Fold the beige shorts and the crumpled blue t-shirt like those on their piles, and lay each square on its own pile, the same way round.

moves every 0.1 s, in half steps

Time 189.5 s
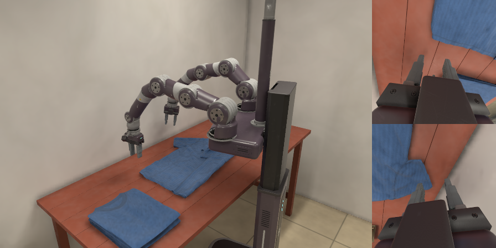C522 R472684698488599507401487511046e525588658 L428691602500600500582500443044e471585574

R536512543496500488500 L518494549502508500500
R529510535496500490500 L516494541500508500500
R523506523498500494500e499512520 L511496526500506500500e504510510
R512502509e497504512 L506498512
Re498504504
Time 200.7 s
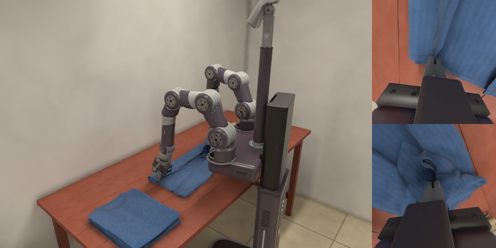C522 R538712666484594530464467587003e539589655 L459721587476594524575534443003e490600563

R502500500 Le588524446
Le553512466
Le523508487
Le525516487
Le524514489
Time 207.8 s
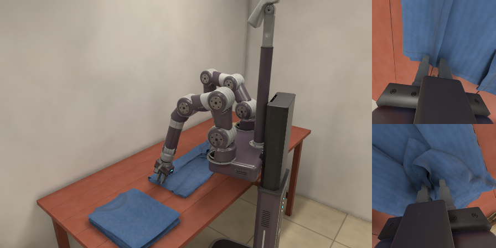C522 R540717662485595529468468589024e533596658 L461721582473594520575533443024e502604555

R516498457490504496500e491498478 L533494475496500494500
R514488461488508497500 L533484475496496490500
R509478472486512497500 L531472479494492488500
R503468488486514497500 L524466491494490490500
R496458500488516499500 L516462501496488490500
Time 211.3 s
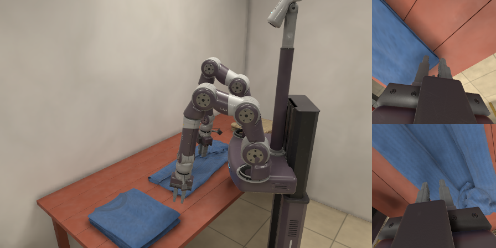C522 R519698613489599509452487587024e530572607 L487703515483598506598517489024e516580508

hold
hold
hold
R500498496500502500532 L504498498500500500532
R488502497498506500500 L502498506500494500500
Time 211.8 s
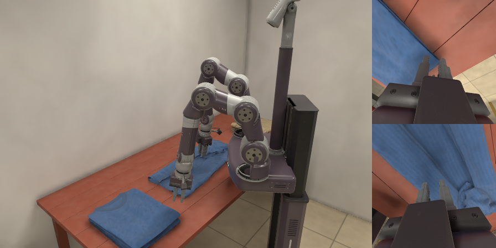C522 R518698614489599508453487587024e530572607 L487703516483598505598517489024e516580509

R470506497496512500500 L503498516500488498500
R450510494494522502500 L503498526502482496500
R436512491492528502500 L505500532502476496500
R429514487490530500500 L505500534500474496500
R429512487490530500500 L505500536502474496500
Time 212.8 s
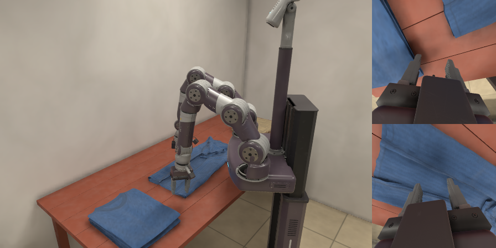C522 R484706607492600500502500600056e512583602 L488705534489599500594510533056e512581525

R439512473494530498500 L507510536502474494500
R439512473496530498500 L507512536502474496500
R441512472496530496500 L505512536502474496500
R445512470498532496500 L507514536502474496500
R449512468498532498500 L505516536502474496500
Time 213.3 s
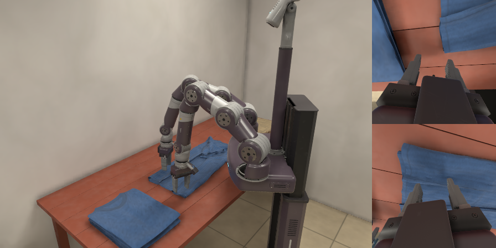C522 R467710600496600499532502595056e504592597 L489708545495600499583505556056e511584534

R451510466500530498500 L505516534502474496500
R455510466500530496500 L505518532502474496500
R457510466500530498500 L505518526502474496500
R461510468502530498500 L505516522502476496500
R469506473502524498500 L503514514502480498500
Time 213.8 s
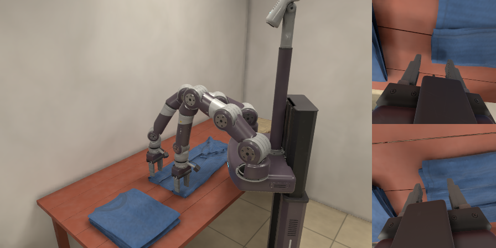C522 R454714591500600500559500581056e499603591 L490713553499600499566501575056e510590539

R481504479500518500500 L502510508502486498500
R492500488
L502498502500498500500
R502498498500500500500 L502498500
R502498500
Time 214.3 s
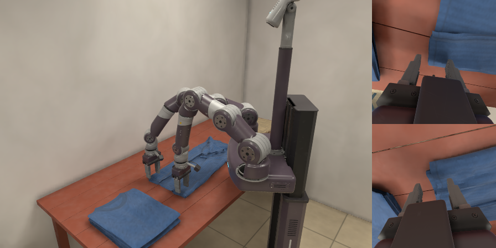C522 R451715588500600500565500576056e498606589 L490715555500600500561500579056e509592540

hold
hold
hold
R502504500 L502502498
R502508500 L502508498
R502514502 L500514500
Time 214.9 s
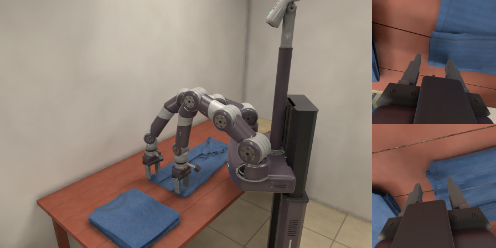C522 R451716588500600500565500576056e498606589 L490716554500600500561500579056e509593540

R504518502 L500518500
R506520502 L500520498
R504520504 L500520498
R502516502500500502500 L502516498502500500500
R504510500 L502510498
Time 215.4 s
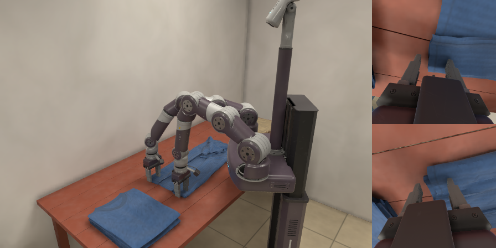C522 R451721589500600500565500576056e497610589 L490721554500600500561500579056e507597541

R504504500
R502500500
hold
hold
L500500500
R502502500 L500502500
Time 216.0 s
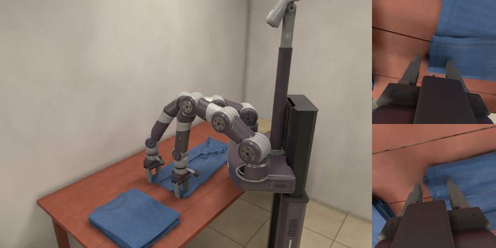C522 R451722589500600500565500576056e497611590 L490722554500600500561499579056e507598542

R502504500 L502504500
R502504498 L502504500
R502502498 L502502498
R502502500 L502502498
R502504500 L502504500
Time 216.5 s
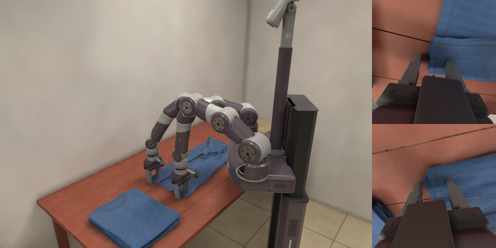C522 R452724589500600500565500576056e497612590 L490723554500600501561499579056e506599542

L502504500
R502502498 L502504498
hold
R500502500
hold
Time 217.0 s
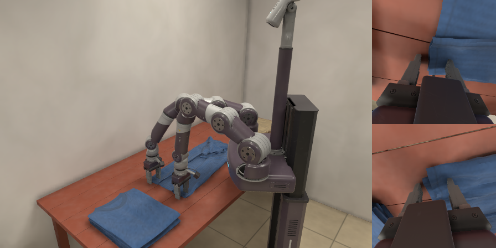C522 R451724589500600500565500576056e496613589 L490724554500600501561499579056e506600542

hold
R504500500500500500460 L502502500500500502460
R510500510500500500460 L510502510500500502460
R515500517500500502460 L517502517498500500460
R513502513500500502492 L512502511498502500490
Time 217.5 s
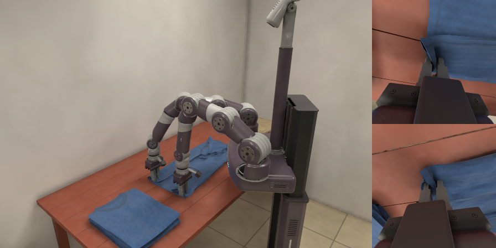C522 R453724592499600500565500576004e497612591 L492724557500600500561500579014e507600544

R506502504500500500492 L506502504500502500493
L504504500500500500493
R502502500500500500495 L502504498
R502504500
hold
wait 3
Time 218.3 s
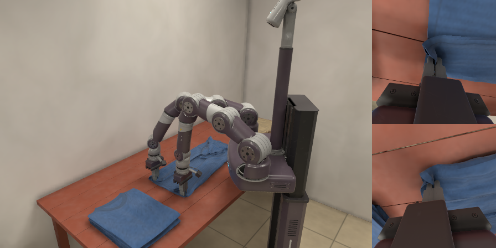C522 R454724592499600500565500576003e497612591 L492724557500600501561500579007e508600544

R502502496500498498540
R500500494500498498540
R498496492500500498540
R496494490500500498519
R494494488502500498500
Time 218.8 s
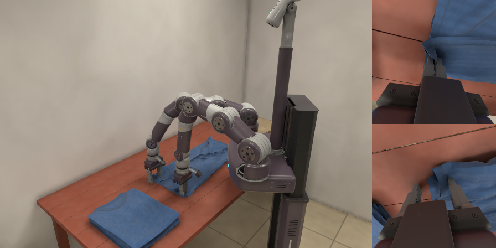C522 R453724591501600500565499576062e496612590 L492724557500600501561500579007e508600544

R494492488504500498500
R496488492504500498500
R498488496506500496500
R500488498
R500490498502500498500
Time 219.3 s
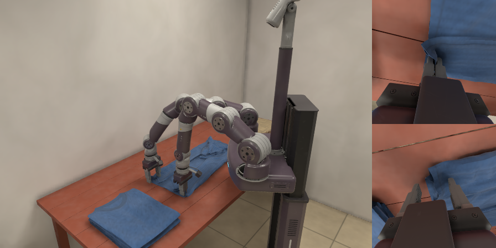C522 R451721589504600504565494576062e496613588 L492724557500600501561500579007e508600544

R500494498502500498500
hold
hold
hold
R502506502
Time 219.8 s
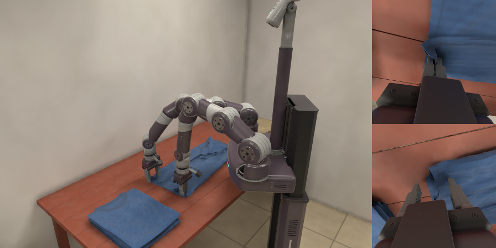C522 R451721589505600505565493576062e496613587 L492724557500600501561500579007e508600544

R504514504500500502500
R504510502
hold
hold
hold
R502502500
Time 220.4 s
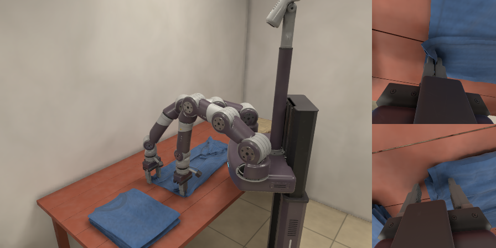C522 R452723589504600505565493576062e496614588 L492724557500600501561500579007e508600544

R502504500
R502506500
R502506500
R502506500
R502506500
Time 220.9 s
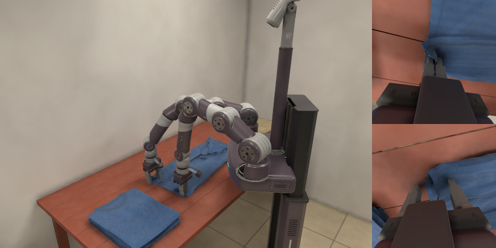C522 R452725589504600505565493576062e496615588 L492724557500600501561500579007e508600544

R502506500
hold
hold
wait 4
R508506508500500500460
R519506519500500500460
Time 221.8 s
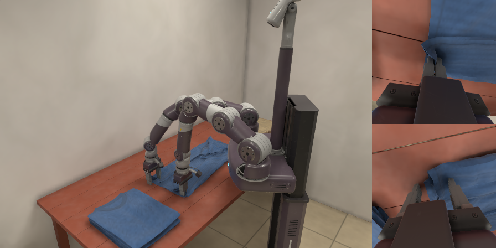C522 R452725590504600505565494576048e496615588 L492724557500600501561500579007e508600544

R521504521500500498460
R510506510500500500490
R506506504500500500495
R504504502500500498494
R504506500
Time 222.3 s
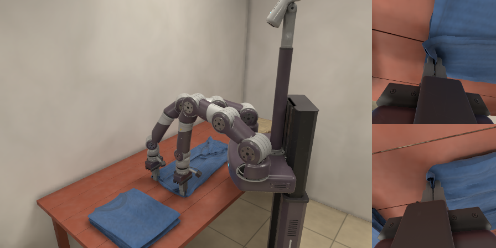C522 R454725593504600505565493576007e496613590 L492724557500600501561500579007e508600544

hold
hold
R504504500
hold
R504506500
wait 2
L500502496500500500540
L500500494500500500540
L498498492498500498540
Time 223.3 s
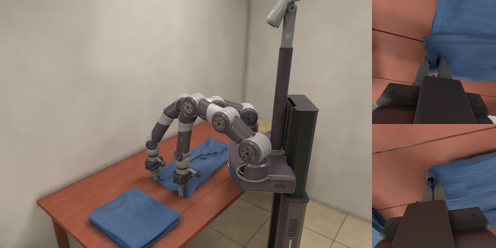C522 R454725593504600505565493576007e496613590 L492724557500600501561500579039e508600544

L496496490498500498523
L494496490502500498500
L494494490504500498500
L496492490504500498500
L496492492506500496500
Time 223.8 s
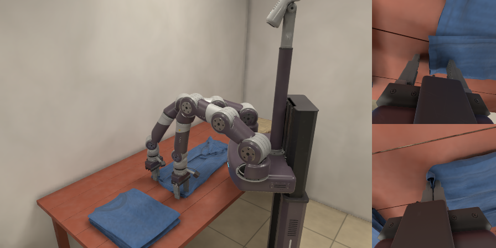C522 R454725593504600505565493576007e496613590 L490723554502600502561497579062e506599541

L498492496506500496500
L500492498504500498500
hold
hold
hold
hold
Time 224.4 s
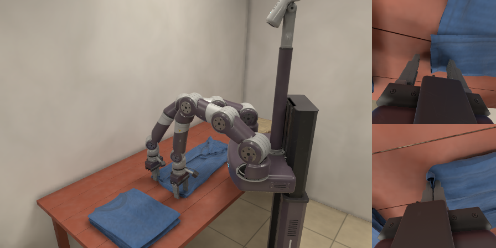C522 R454725593504600505565493576007e496613590 L489721553504600505561493579062e505598538

hold
L500500500
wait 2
L504504504
L506508506
L504506504
hold
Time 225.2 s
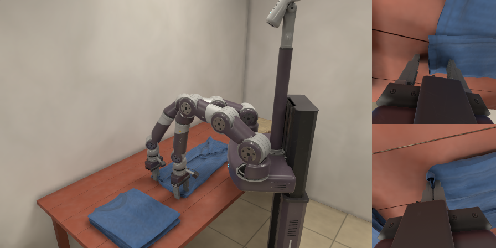C522 R454725593504600505565493576007e496613590 L490723554504600505561493579062e505599539

hold
hold
L502502500
L502504500
L502506500
L502506500
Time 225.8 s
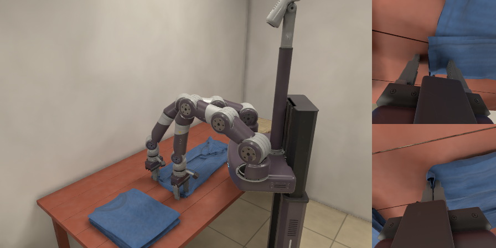C522 R454725593504600505565493576007e496613590 L490724555504600505561493579062e505600540

L502504500
L500504500
L500506500
hold
hold
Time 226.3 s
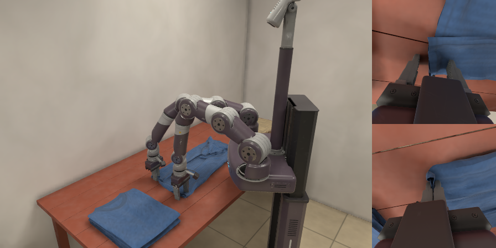C522 R454725593504600505565493576007e496613590 L490724555504600505561494579062e505601540

L500504500502502498500
hold
hold
hold
L504504504500500500460
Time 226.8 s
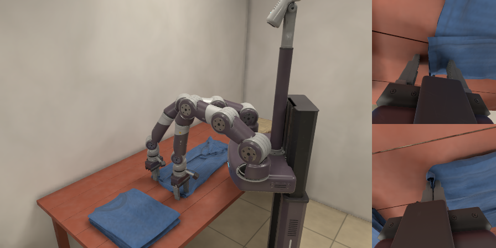C522 R454725593504600505565493576007e496613590 L490724555504600505561493579062e505601540

L513504515500500500460
L519504525500500498460
L515504515500500498490
L506504504500500500493
L504504500500500500493
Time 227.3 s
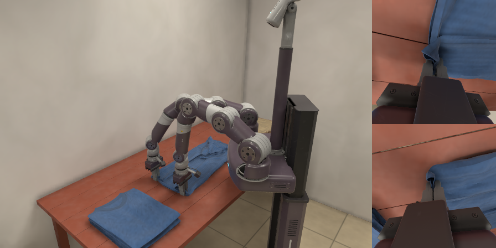C522 R454725593504600505565493576007e496613590 L492724558504600506561493579009e507601542

L504504500500500500494
hold
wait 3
L504506498
hold
hold
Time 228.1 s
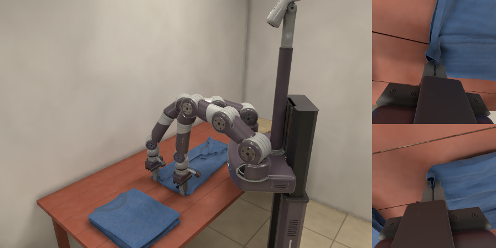C522 R454725593504600505565493576007e496613590 L493724558504600506561493579007e507600542

R504494502 L504494500
R506480504 L506482502
R508464508 L508466508
R510450510500502502500 L510454512
R512446511 L512450511498500500500
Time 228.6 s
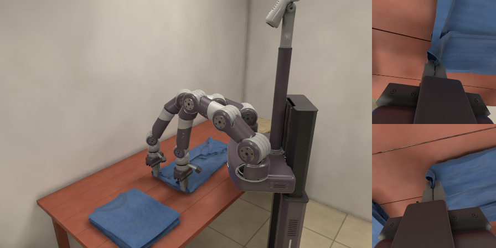C522 R456718594504600505565494576006e498606591 L494718560504600506561493579007e510594542

R513448513498498500500 L515448513
R513450515498498500500 L515450517498500502500
R515452515 L515452517496500502500
R515452515498500502500 L515454519
R515452517498498502500 L515452519498500500500
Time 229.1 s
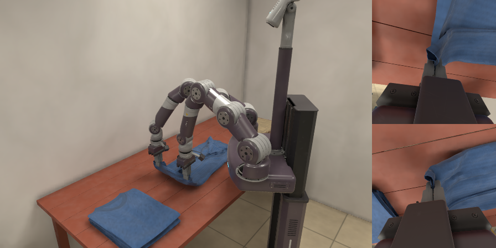C522 R459704599502600503564496576006e504593594 L497704565503600503561496579007e518584542

R515452519498498502500 L517454519496500502500
R515452519496498502500 L517454521496500504500
R517454519494500502500 L519454523496500502500
R517456519496500504500 L519456523496500502500
R517456521496498504500 L519458523494502504500
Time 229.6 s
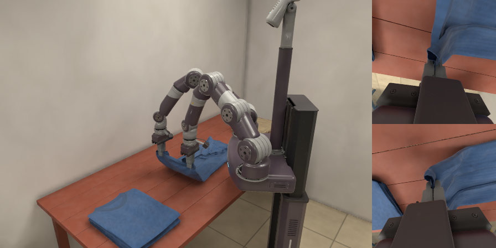C522 R463691605499600500564501577006e511582599 L502691571500600499561501579007e527576542

R519456521496498502500 L519456525494502504500
R519458523494500502500 L519458525496500502500
R519458523494498504500 L521460525496500502500
R519460523494498504500 L523462527494500504500
R519460525494498504500 L523462529494500504500
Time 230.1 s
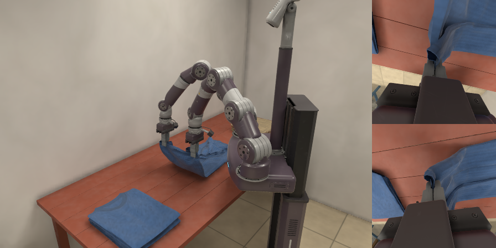C522 R468680612495600494562508578006e519573604 L508680579496600494561507579007e535571543

R519462525494498504500 L521462529494500504500
R519464523494500504500 L521464527494500504500
R517472519496500504500 L519472521494500504500
R513480513498498502500 L515480515
R508488506 L508490508
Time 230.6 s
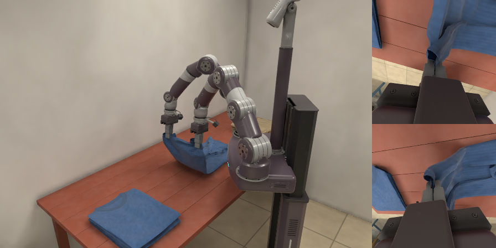C522 R472672618491599489561514578006e527568607 L513671586492599489561513578007e541570545

R504496500500500500500 L504498500500500500500
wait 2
L502498498
hold
B500499500
B497494500
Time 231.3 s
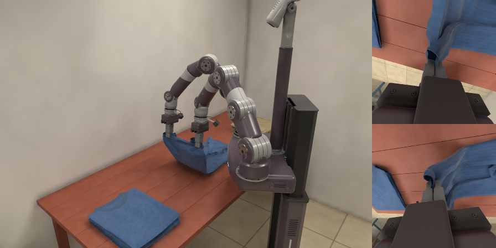C522 R473671618491599489561514578006e527568607 L513671587492599489561513578007e541570545

B491484500
B484473500
L508498508498500502500 B478463500
B473456500
B470451500
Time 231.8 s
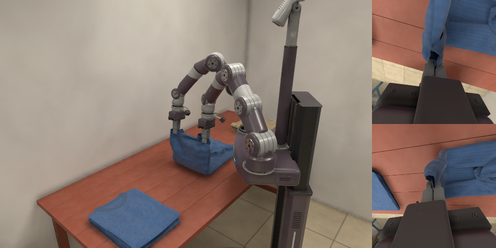C522 R484671633491599489561514578006e539568622 L524671602492599489561514578007e553570560

B469448500
B469447500
B470449500
B473454500
B477461500
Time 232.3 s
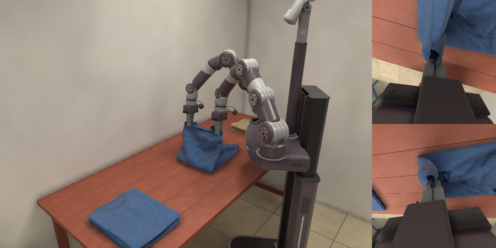C522 R504671660491599489561514578006e558568648 L544671628492599488561514578007e572570586

L500498492 B482470500
B488480500
B495491500
hold
hold
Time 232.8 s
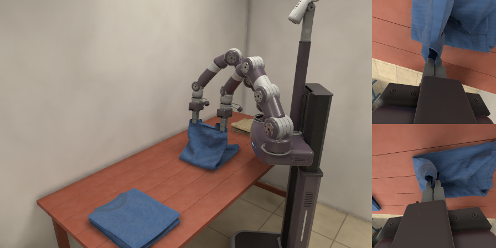C522 R511671668491599489561514578006e565568657 L551671636492599489561514578007e579570595

hold
hold
hold
hold
hold
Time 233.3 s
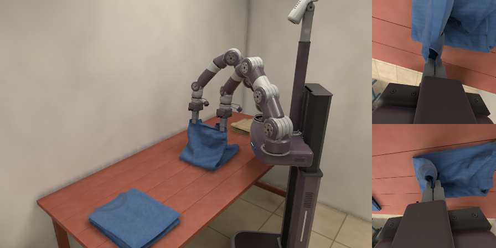C522 R511671669491599489561514578006e565568657 L551671637492599489561514578007e579570595

hold
hold
hold
hold
hold
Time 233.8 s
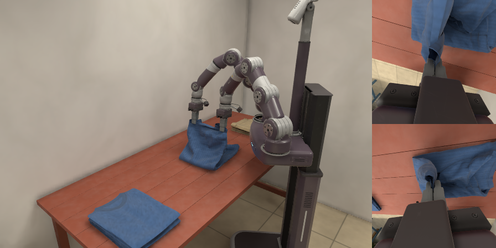C522 R510671668491599489561514578006e565568657 L551671636492599489561514578007e579570595

hold
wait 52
L500498496 B500499500
R500498496 B499498501
R498498494 L498498494 B498497502
R498498494500502500500 L498498492500502500500 B497496503
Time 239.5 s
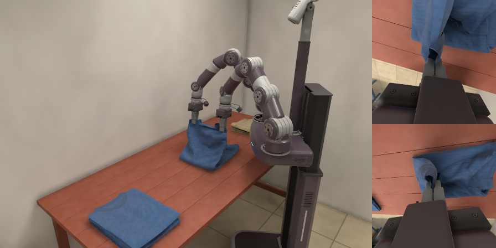C522 R510671668492599489560514579006e565568657 L550671636492599489560514578007e579570595

R498496494 L496498490 B496495504
R498496492 L494498490500502500500 B495493504
R496498490500502500500 L494498490 B495492505
R494498492 L494498488500502502500 B494492506
R492498490500502502500 L489498486 B494491506
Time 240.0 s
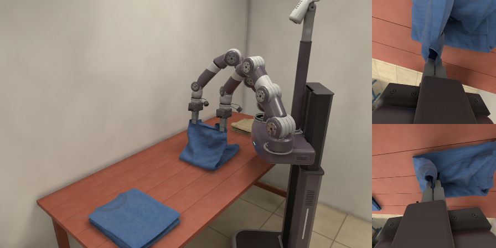C522 R510671668492599489560514578006e566569659 L550671636492599489561514578007e581569597

R494496488500504502500 L489498484500502500500 B493490506
R492498488500504500500 L489498484500504500500 B492489507
R492498488 L489498484500504500500 B492488508
R492498488500502500500 L487498483500504500500 B492487508
R490498488500504500500 L485498483 B492487508
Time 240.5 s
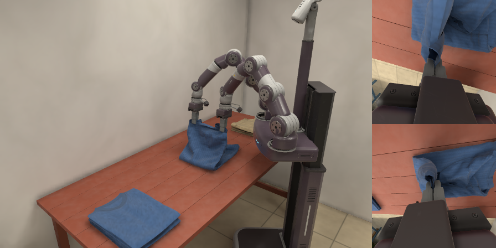C522 R510671668492599489560514579006e567569662 L550671636492599489561514578007e584568599

R489498486500504502500 L485498483500502500500 B491487509
R489496484500504502500 L487498481500504500500 B491487509
R491496484500504500500 L487498481500504502500 B491487509
R491498486500504500500 L485498481500504502500 B491486509
R490498488 L485500483 B491486508
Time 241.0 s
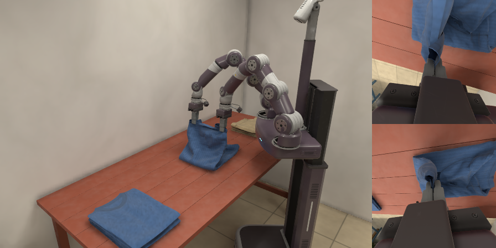C522 R510671667491599489561514578006e569571665 L550671635491599489561514578007e588568602

R490498488500502500500 L487500483500502500500 B491487508
R489498486500504500500 L487498483500504500500 B491488509
R489496484500504502500 L487496483500504500500 B491487509
R491496486500504502500 L487498483500504500500 B492488508
R494498490 L487498485 B493489507
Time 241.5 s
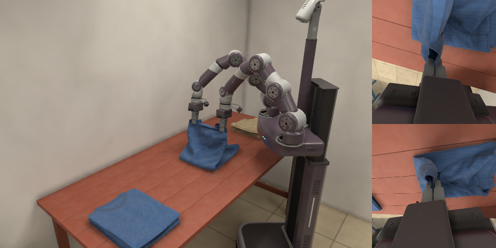C522 R510671667491599489561514578006e571572668 L550671635492599489561514578007e591567605

R492500490500502500500 L489498486500502500500 B493489507
R492498488500502500500 L489498486500502502500 B493489507
R496498490500502500500 L491498486500502502500 B494491506
R496496492500502500500 L494498488500502500500 B494492505
R496496490500502500500 L494498488500502500500 B495493505
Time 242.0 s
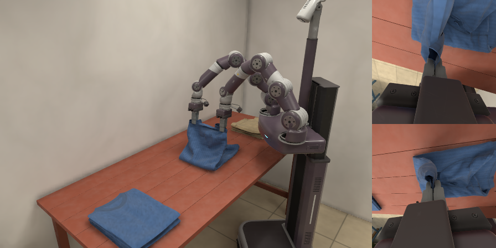C522 R510671667491599489560514578006e572573671 L550671635492599489561514578007e594567608

R498498492 L494498490 B496494504
R498500494500502500500 L496498492500502500500 B497495503
R498498496 L498498494 B497496502
R500498496 L500498496 B498497502
L502498496
